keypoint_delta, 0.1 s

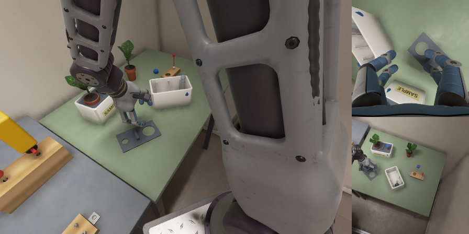R -123 431 408, 26 92 30, -25 36 -90, 60, tips 18 -38 147, 18 38 147, -18 38 147, -18 -38 146. Base. Camera 539, 0 75 66, 100 0 0

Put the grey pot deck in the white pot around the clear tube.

R492504497499498504514498491t500500500i500500500m500500500r500500500 B500500500
